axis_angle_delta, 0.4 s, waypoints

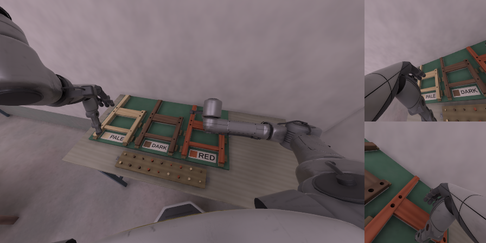R 578 -231 74, -2 0 -100, 92 -39 -2, 80, tips 11 3 134, 25 99 136, 7 99 136, -11 100 131. L 447 191 340, 0 0 -100, -100 0 0, 104, tips 9 10 133, 25 -112 135, 6 -113 135, -11 -113 131. Base. Camera 131 -13 638, 63 -11 -77, -17 -98 0

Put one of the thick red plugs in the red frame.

right position: -0.8 0.3 0.8; rotation: -0.31 0.94 -0.11 0.2; gripper: 7.9; thumb: 0.0 0.0 0.0; index: 0.0 -0.1 -0.1; middle: 0.0 -0.1 0.0; ring: 0.0 -0.1 0.0
left position: 0.0 0.0 0.0
base: 0.0 0.0 0.0
